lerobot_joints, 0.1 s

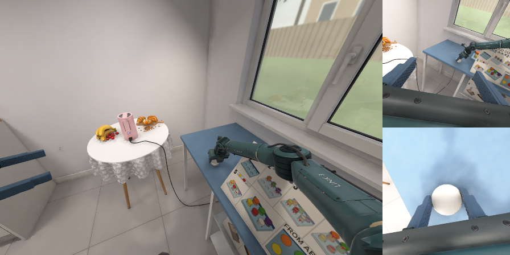R joints 71 26 -101 45 -101 43 30, 664 -270 794, 39 -1 -92, -5 -100 -1, 55. L joints 39 107 -56 118 14 37 -110, 418 322 1135, 62 -76 -19, -78 -63 -1, 110. Torso joints 435. Base. Camera 118 -16 1387, 84 -16 -52, -18 -98 0
{"right_j1.pos": 71.1, "right_j2.pos": 25.7, "right_j3.pos": -100.7, "right_j4.pos": 44.8, "right_j5.pos": -100.9, "right_j6.pos": 43.5, "right_j7.pos": 30.5, "right_grip.pos": 50, "left_j1.pos": 38.9, "left_j2.pos": 107.4, "left_j3.pos": -56.5, "left_j4.pos": 117.9, "left_j5.pos": 14.3, "left_j6.pos": 36.7, "left_j7.pos": -110.4, "left_grip.pos": 100, "t1.pos": 435.4, "forward.pos": 0.0, "left.pos": 0.0, "turn_left.pos": 0.0}

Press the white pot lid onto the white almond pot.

{"right_j1.pos": 76.1, "right_j2.pos": 30.3, "right_j3.pos": -100.5, "right_j4.pos": 52.5, "right_j5.pos": -101.2, "right_j6.pos": 48.2, "right_j7.pos": 32.4, "right_grip.pos": 41, "left_j1.pos": 38.9, "left_j2.pos": 107.4, "left_j3.pos": -56.5, "left_j4.pos": 117.9, "left_j5.pos": 14.3, "left_j6.pos": 36.7, "left_j7.pos": -110.4, "left_grip.pos": 100, "t1.pos": 435.4, "forward.pos": -0.2, "left.pos": 0.1, "turn_left.pos": 0.0}
